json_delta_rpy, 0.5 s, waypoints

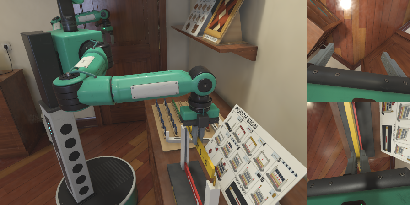R 87 -807 291, 0 0 -100, 82 -58 0, 7. L 477 375 434, 0 0 -100, 0 100 0, 110. Base. Camera -369 -1130 705, 58 68 -44, 74 -67 -5

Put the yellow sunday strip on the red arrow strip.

{"right": {"position": {"x": 0.2, "y": 0.6, "z": -129.1}, "rotation": {"roll": -0.1, "pitch": 0.0, "yaw": 0.0}, "grip": 0.00}, "left": {"position": {"x": 0.3, "y": 0.4, "z": -0.4}}}
